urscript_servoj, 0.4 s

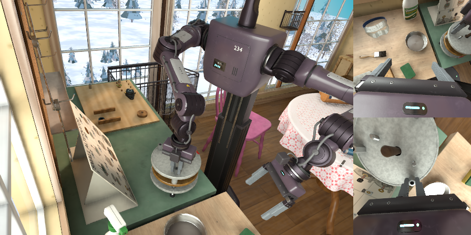R joints 91 -13 -107 53 -76 10 138, 515 102 155, 0 0 -100, -33 94 0, 16. L joints 136 93 -135 106 -60 12 67, 493 394 258, 43 -36 -83, -64 -77 0, 110. Torso joints 866. Base. Camera 1032 481 836, -64 -51 -57, -67 73 11
servoj([1.5801, -0.2225, -1.8711, 0.9284, -1.3240, 0.1824, 2.4058]) # right
rq_move(218) # right
servoj([2.3681, 1.6299, -2.3607, 1.8560, -1.0390, 0.2081, 1.1663]) # left
rq_move(0) # left
set_torso([0.866])
set_base([0.000, 0.000, 0.0000])

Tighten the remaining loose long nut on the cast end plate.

servoj([1.5751, -0.2221, -1.8627, 0.9233, -1.3320, 0.1748, 2.4432]) # right
rq_move(195) # right
servoj([2.3674, 1.6291, -2.3611, 1.8535, -1.0379, 0.2096, 1.1653]) # left
set_base([0.000, 0.000, 0.0003])
